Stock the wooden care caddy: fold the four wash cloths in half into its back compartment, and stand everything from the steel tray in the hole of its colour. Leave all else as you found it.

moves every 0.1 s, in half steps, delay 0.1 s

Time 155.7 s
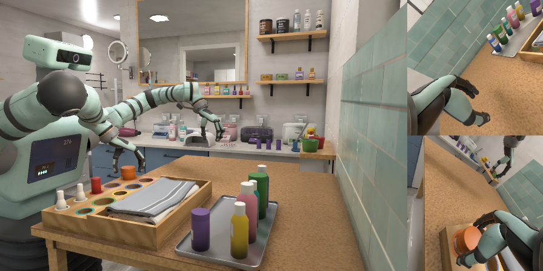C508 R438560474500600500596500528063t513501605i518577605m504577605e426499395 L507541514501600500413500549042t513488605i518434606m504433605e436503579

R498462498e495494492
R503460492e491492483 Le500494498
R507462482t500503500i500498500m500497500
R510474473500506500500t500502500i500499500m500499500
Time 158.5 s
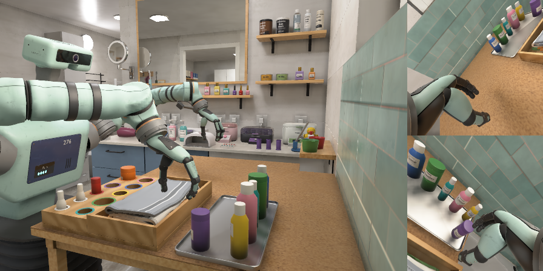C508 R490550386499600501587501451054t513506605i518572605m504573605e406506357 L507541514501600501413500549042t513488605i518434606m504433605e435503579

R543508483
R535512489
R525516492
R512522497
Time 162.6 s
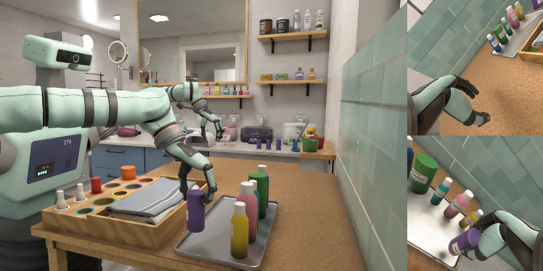C508 R496550386500600500587500451032t512516605i518559605m503559605e409506360 L507541514501600501413500549042t513488605i518434606m504433605e435503579

R468458526i499489497
R464464531
R459474537500494500500
R457484541500488500500
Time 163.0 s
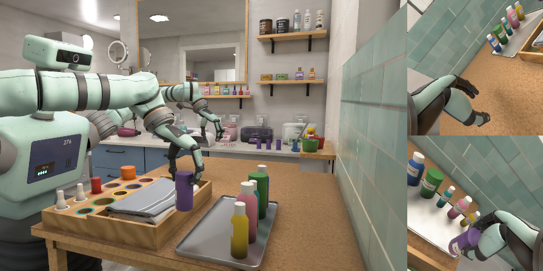C508 R489543393501600499588499453031t512516604i518560605m503560605e406501360 L507541514501600500413500549042t513488605i518434606m504433605e435503579

R452492549500488502500
R448496554502488502500
R446498556502486500500
R444498556500486500500
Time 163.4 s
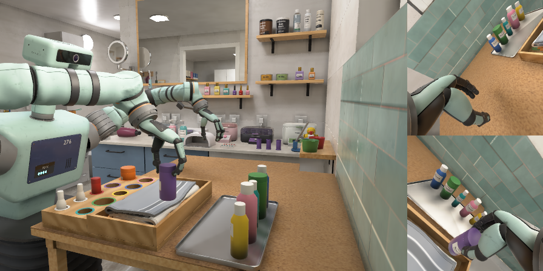C508 R478542404501600499593499462031t512516604i518560605m503560605e403498359 L507541514500600500413500549042t513488605i518434606m504433605e435503579

R446498554500488502500
R446498554502488502500
R446498556502486502500e508500507
R446498556500486502500
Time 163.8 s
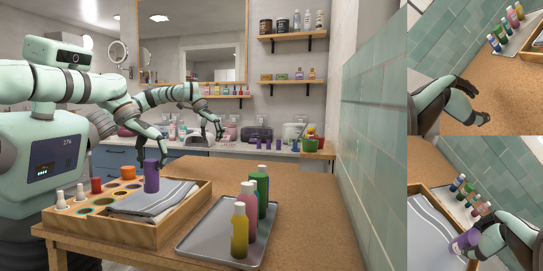C508 R466542416500600499596499471031t512516604i518560605m503560605e403496360 L507541514501600500413500549042t513488605i518434606m504433605e435503579

R446498556500486500500
R446498556502488500500
R446498556502488502500
R448498554502486502500
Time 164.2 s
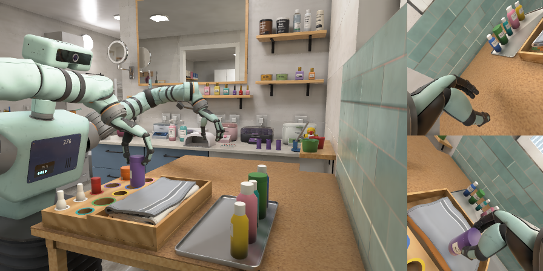C508 R455543429500600499598499481031t512516604i518560605m503560605e405494364 L507541514501600501413500549042t513488605i518434606m504433605e435502579

R448498554500486500500
R446498554500488500500
R446498556502488502500
R446498554502488502500
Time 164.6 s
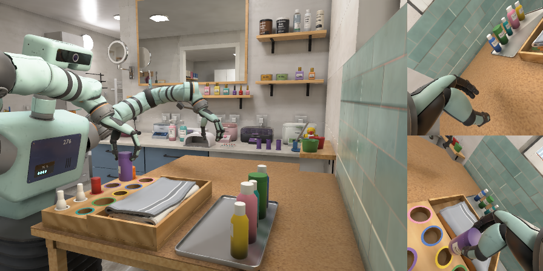C508 R444543442500600499600500490031t512516604i518560605m503560605e409491370 L507541514501600501413500549042t513488605i518434606m504433605e435502579

R450498549500488500500
R459498541500488500500
R468500532502490500500
R474502524502490502500
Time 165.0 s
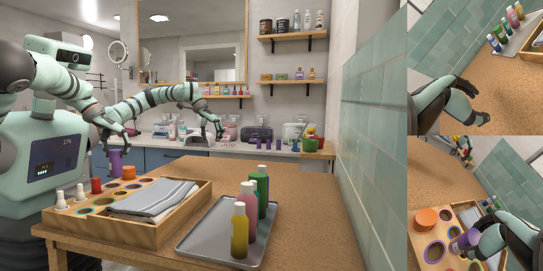C508 R435543451501600499600499499031t512516604i518560605m503560605e412488378 L507541514501600500413500549042t513488605i518434606m504433605e436502579

R478508520
R481514517500498500500
R485520511
R489522507
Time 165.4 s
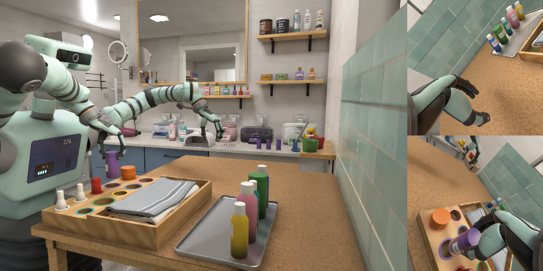C508 R431547455500600499600500502031t512516604i518560605m503560605e415488382 L507541514501600501413500549042t513488605i518434606m504433605e436502579

R494518502
R496514498
hold
R498498500
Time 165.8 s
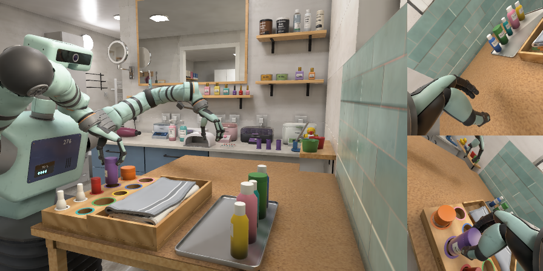C508 R431550455500600499600500502031t512516604i518560605m503560605e417490383 L507541514501600501413500549042t513488605i518434606m504433605e436502579

hold
hold
R498500498502500498500
R498502498502500496500
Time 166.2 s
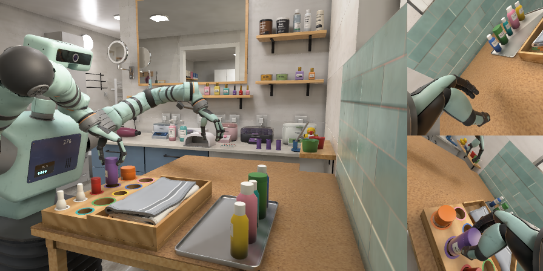C508 R431551456501600500600499502031t512516604i518560605m503560605e417490383 L507541514501600500413500549042t513488605i518434606m504433605e436502579

R498502498
R498502500
R496504500
R496506500
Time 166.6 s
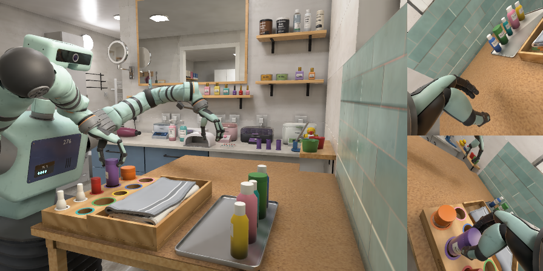C508 R431552456502600500600498502031t512516604i518560605m503560605e417490383 L507541514501600500413500549042t513488605i518434606m504433605e436502579

R498506498
R498508498
R496510498
R496512500
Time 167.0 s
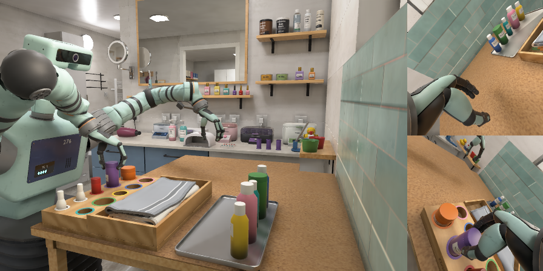C508 R431554456502600500600498502031t512516604i518560605m503560605e418491384 L507541514501600501413500549042t513488605i518434606m504433605e436502579

R498512500e510516503
R498512500e512520499
R498512498e508514499
R498510498
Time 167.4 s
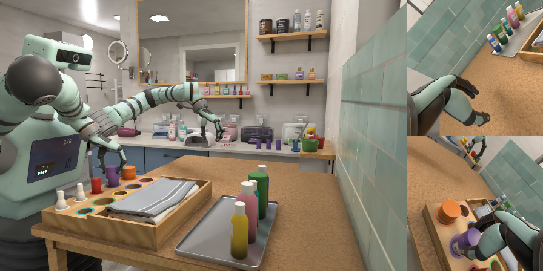C508 R431558456502600500600498502031t512516604i518560605m503560605e420494384 L507541514501600500413500549042t513488605i518434606m504433605e436502579

R496508500
R496506500
R496504498
R498502498
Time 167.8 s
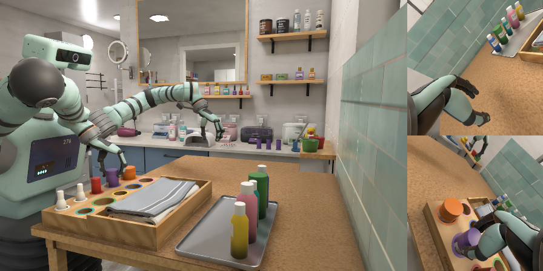C508 R431560456502600500600498502031t512516604i518560605m503560605e421495385 L507541514501600500413500549042t513488605i518434606m504433605e435502579

hold
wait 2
Rt501509499i500494499m500497499
R496498500t500501500i500499500m500499500
Rt500499500i500501500m500501500
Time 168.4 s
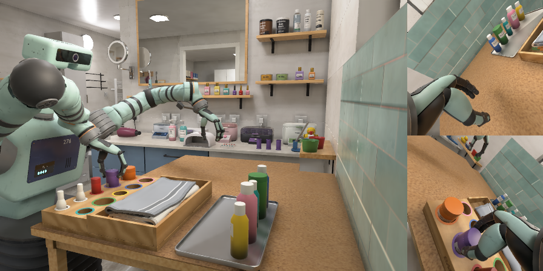C508 R431560456502600500600498502032t512515605i518560605m503560605e421495385 L507541514501600500413500549042t513488605i518434606m504433605e435502579

Rt500499500i500502500m500502500
Rt500498500i500502500m500503500
Rt500498500i500503500m500503500
Rt500493500i500509500m500509500
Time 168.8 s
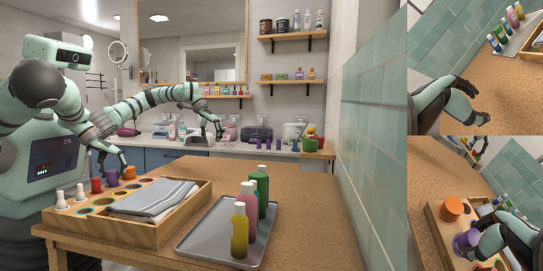C508 R431560456502600500600498502038t512513605i518563606m503563605e421495385 L507541514501600500413500549042t513488605i518434606m504433605e435502579

Rt500493500i500510500m500510500
hold
hold
hold
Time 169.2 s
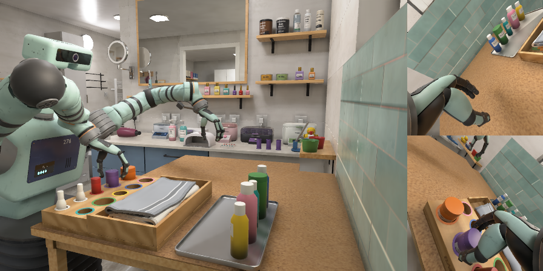C508 R431560456502600500600498502054t512506605i518572606m503572605e421495385 L507541514501600500413500549042t513488605i518434606m504433605e435502579

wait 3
R498488498
R498476498
R496468500
R498462500
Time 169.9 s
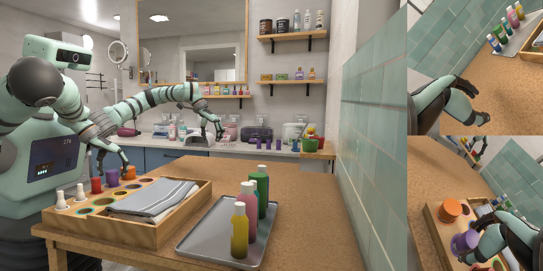C508 R431557456502600500600498502054t512506605i518572606m503572605e419493384 L507541514501600501413500549042t513488605i518434606m504433605e435502579

R504458494
R511462489t500497500i500503500m500503500
R522474478500504500500t500496500i500504500m500504500
R534484468500508500500
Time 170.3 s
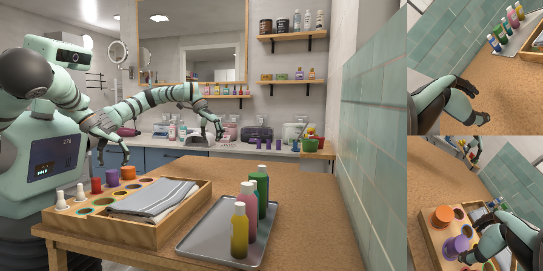C508 R433549454502600500600498502057t512505605i518574606m503574605e415490380 L507541514501600500413500549042t513488605i518434606m504433605e436502579

R545490461500510500500
R553492456500510500500
R558492452500510500500
R562492448500512500500
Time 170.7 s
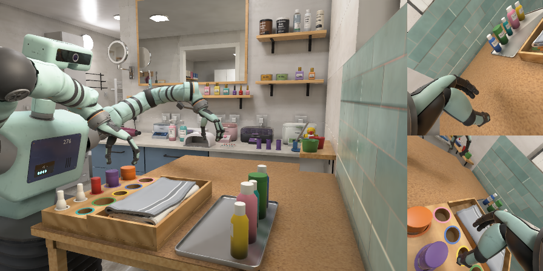C508 R444547445501600500600499494062t512502605i518576606m503576605e412493372 L507541514501600500413500549042t513488605i518434606m504433605e436502579

R564490447500512498500
R564490447500512498500
R564490447498512498500
R564490447498512498500
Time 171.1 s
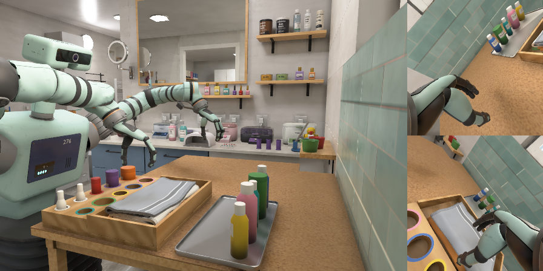C508 R459546434500600501599500485062t512502605i518576606m503576605e409495366 L507541514501600501413500549042t513488605i518434606m504433605e435502579

R564490447500512500500e505522490
R566492445500512500500e507524490
R566492445500510498500e506516496
R564490447500512498500
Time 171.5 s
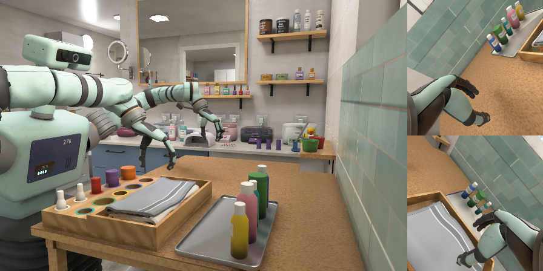C508 R474545422500600500597501476062t512502605i518576606m503576605e409499364 L507541514501600501413500549042t513488605i518434606m504433605e435503579

R564490447500512498500
R564490448498512498500
R564490448498512498500
R562490450500510498500
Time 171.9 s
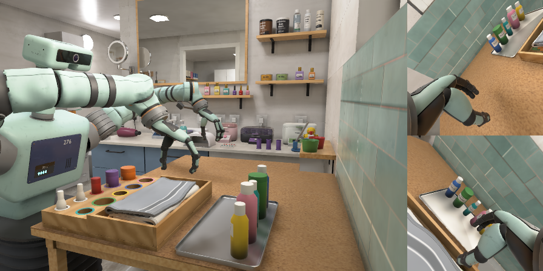C508 R489543410499600500595501468062t512502605i518576606m503576605e412501366 L507541514501600500413500549042t513488605i518434606m504433605e435503579

R557492454500510498500
R551494460498510498500
R546494467498508498500
R544494473
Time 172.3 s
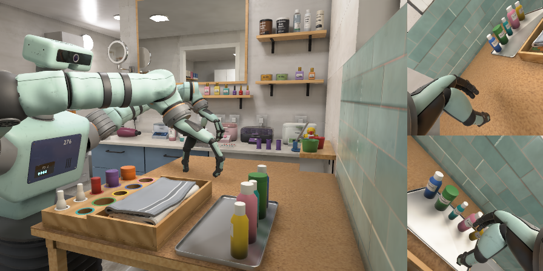C508 R502542400499600500592501461062t512502605i518576606m503576605e417503370 L507541514501600501413500549042t513488605i518434606m504433605e435503579

R544496479
R545496481
R545496483
R545498485
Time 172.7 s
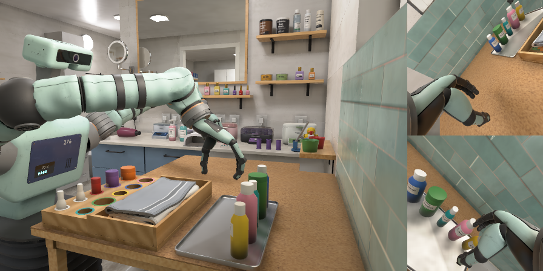C508 R513542395499600500592501460062t512502605i518576606m503576605e422506377 L507541514501600501413500549042t513488605i518434606m504433605e435503579

R545500487
R539500489
R527508494
R514518497
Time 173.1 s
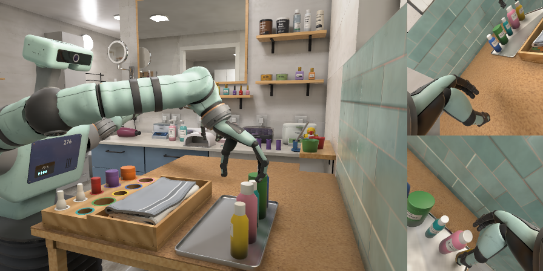C508 R522543391499600500592501460062t512502605i518576606m503576605e428510388 L507541514501600501413500549042t513488605i518434606m504433605e435503579

R504524498
R498526500
R496526500
R494528500
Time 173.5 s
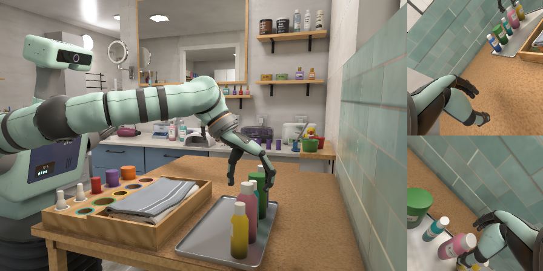C508 R524548391500600500592500460062t512502605i518576606m503576605e429513387 L507541514501600501413500549042t513488605i518434606m504433605e435503579

R494528500
R496524500
R496520500
R494514500
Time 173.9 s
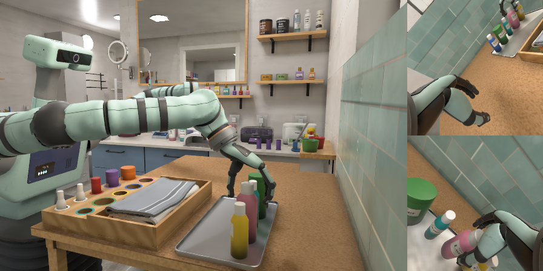C508 R524555391500600500592500460062t512502605i518576606m503576605e429516386 L507541514501600500413500549042t513488605i518434606m504433605e435503579

R494504500
hold
hold
hold
Rt501502500i500498500m500497500
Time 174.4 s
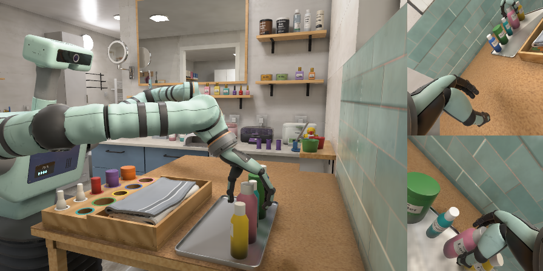C508 R524556391500600500592500460062t512502605i518576606m503576605e429516385 L507541514501600500413500549042t513488605i518434606m504433605e435503579

R494498500t501504500i500496500m500495500
Rm500495500
Rt500504500i500496500m500495500
Rt500504500i500496500m500495500
Rt500504500i500496500m500495500
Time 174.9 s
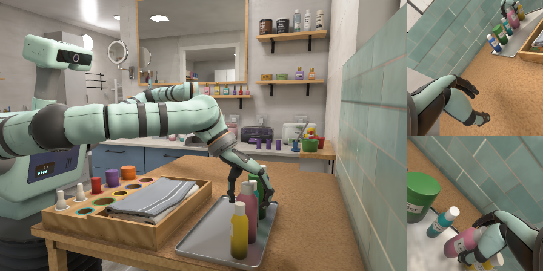C508 R524557391500600500592500460052t513506605i518572606m503570605e429516385 L507541514501600501413500549042t513488605i518434606m504433605e435503579

Rt500504500i500496500m500495500
Rt500504500i500496500m500495500
Rt500504500i500495500m500495500
Rt500504500i500495500m500495500
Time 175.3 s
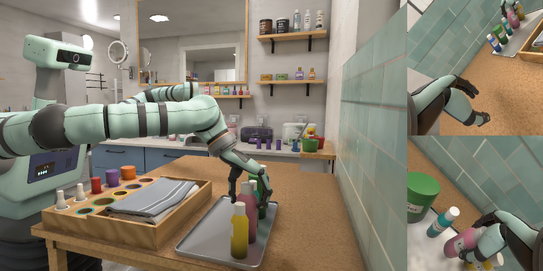C508 R524557391500600500592500460043t513510605i518567606m503564605e429516385 L507541514501600500413500549042t513488605i518434606m504433605e435503579

R494496500t500499500i500494500m501500500
Ri500494500
Rt500504499i500497499m500498499
Rt500513499i499495499m500495499
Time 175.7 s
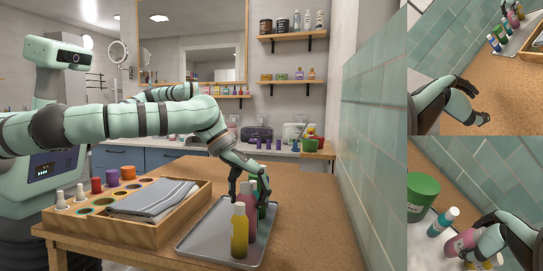C508 R524556391500600500592500460041t513509605i518562606m504564605e429516385 L507541514501600500413500549042t513488605i518434606m504433605e435503579

Rt501514498
Rt501511499
R494492500t501513498i500492498m500495499
R492484499i500491498
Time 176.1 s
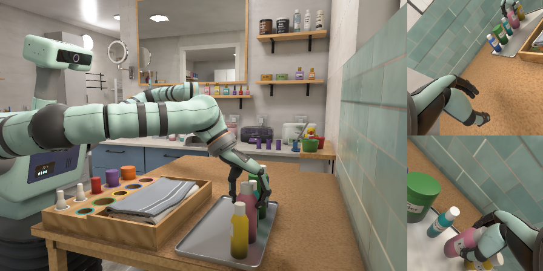C508 R524556391500600500592500460038t513512604i518563606m504563605e429516384 L507541514501600500413500549042t513488605i518434606m504433605e435503579

R490474499
R488468501
R482464505t500514498m500494498
R477464506t501516497i499490498
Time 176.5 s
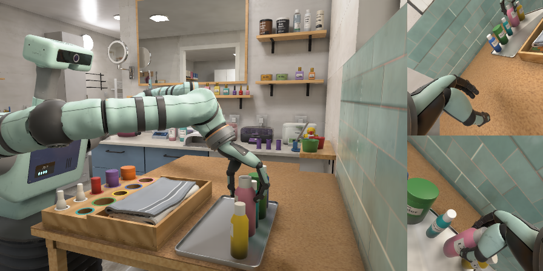C508 R522551392500600500592500460038t513512604i518562605m503563605e427512383 L507541514501600500413500549042t513488605i518434606m504433605e435503579

R471466510t501518497i499489498m500493498
R465466513t501519496i499488497
R459462515
R455462517e482480479
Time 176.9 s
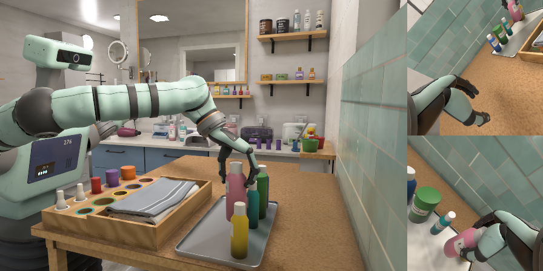C508 R516544395500600500592499460037t513512604i517562605m503562605e423506378 L507541514500600500413500549042t513488605i518434606m504433605e435503579

R452466521
R454470525
R454474533502498500500
R453484541502494502500
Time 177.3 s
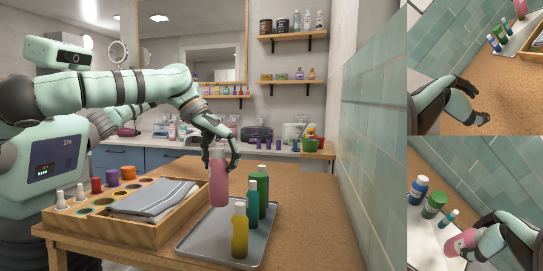C508 R507538400501600500592499460037t513512604i517562605m503562605e418501373 L507541514501600500413500549042t513488605i518434606m504433605e435503579

R454490549500490502500
R454494555500490500500
R452496559502490500500
R450496559502488502500
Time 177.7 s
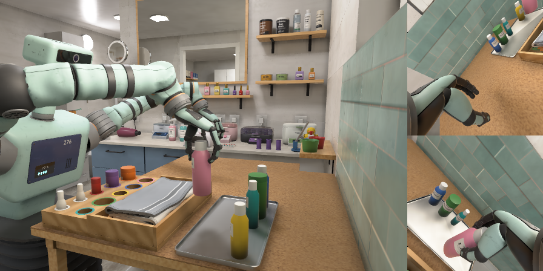C508 R497537411501600500594499466037t513512604i517562605m503562605e415498372 L507541514500600500413500549042t513488605i518434606m504433605e435503579

R450498559500488502500
R451498561500490502500
R451498561502490502500
R452498559502488500500
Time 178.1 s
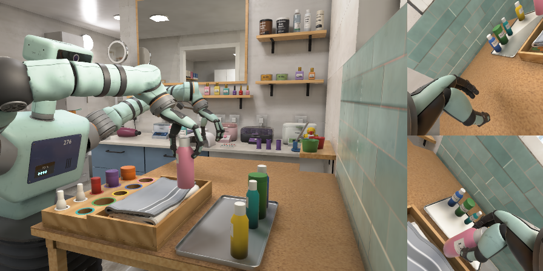C508 R487537425500600500597500474037t513512604i517562605m503562605e415495374 L507541514501600500413500549042t513488605i518434606m504433605e435503579

R452496557502488500500t500519497m501493498e507500511
R452496559500490502500
R452498559500490502500
R452498559500490500500
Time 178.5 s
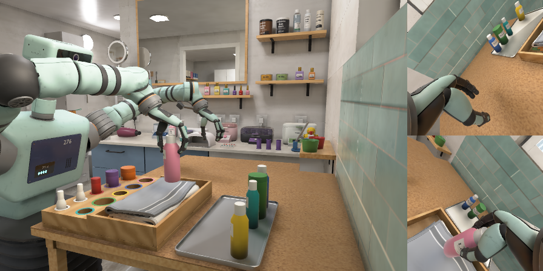C508 R477537438500600500598500482038t512512604i517562605m504562605e416493377 L507541514501600501413500549042t513488605i518434606m504433605e435502579

R452498559502488500500
R452496559502488500500
R452496559500490500500
R452496557500490502500
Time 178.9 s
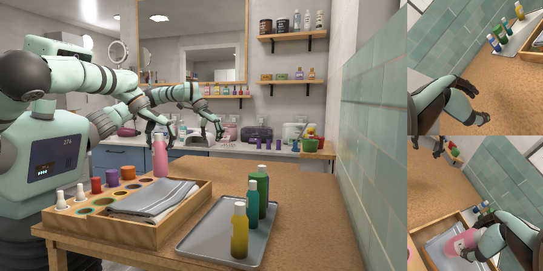C508 R467537451501600500600499491038t512512604i517562605m504562605e417491384 L507541514500600501413500549042t513488605i518434606m504433605e435502579

R456498553500490502500
R461498545502492500500
R467498538502492500500
R474500528500492500500
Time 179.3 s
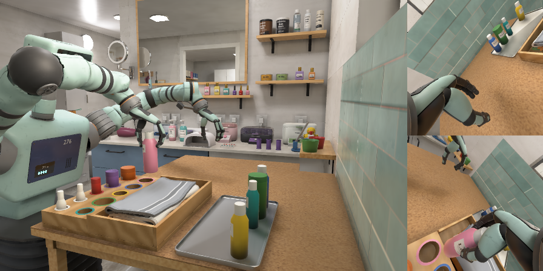C508 R458537463500600500600500498038t512512604i517562605m504562605e419489390 L507541514501600500413500549042t513488605i518434606m504433605e436502579

R478506522500494500500
R483514519
R485520513e515518511
R489522507
